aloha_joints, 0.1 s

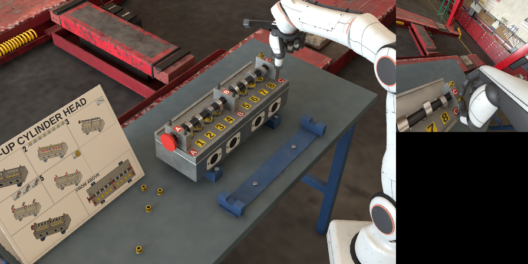R joints 60 13 96 -45 52 40, 326 -583 187, 0 0 -100, -12 -99 0, 0, tips 19 50 155, 31 78 158, 9 63 99, -14 59 88, -30 58 79. Torso joints 416. Base. Camera 478 805 1178, 5 -73 -68, -100 -7 0
[1.043, 0.223, 1.672, -0.781, 0.914, 0.704, 0.00, 0.019, 0.050, 0.155, 0.031, 0.078, 0.158, 0.009, 0.063, 0.099, -0.014, 0.059, 0.088, -0.030, 0.058, 0.079, 0.416, 0.000, 0.000, 0.000]

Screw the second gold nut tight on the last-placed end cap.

[1.043, 0.225, 1.671, -0.781, 0.915, 0.704, 0.00, 0.027, 0.056, 0.151, 0.028, 0.072, 0.153, 0.009, 0.063, 0.098, -0.014, 0.059, 0.088, -0.030, 0.058, 0.079, 0.416, 0.000, 0.000, 0.000]
